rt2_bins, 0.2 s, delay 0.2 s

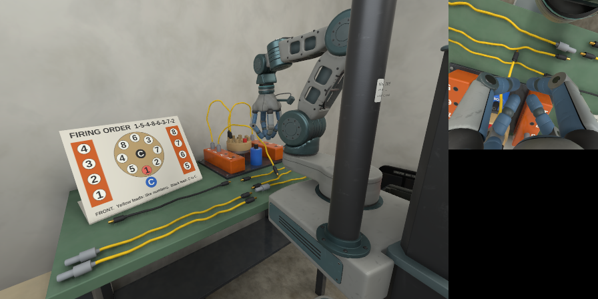R 397 38 185, 4 -5 -100, 29 96 -3, 22, tips 0 -21 158, 21 0 157, 0 21 157, -21 0 157. Base. Camera -284 475 355, 90 -33 -27, -36 -93 -5

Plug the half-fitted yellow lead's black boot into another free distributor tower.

0 126 123 127 128 129 130 220 128 128 128 128 128 128 128 128 128 128 128 128 128 128 128
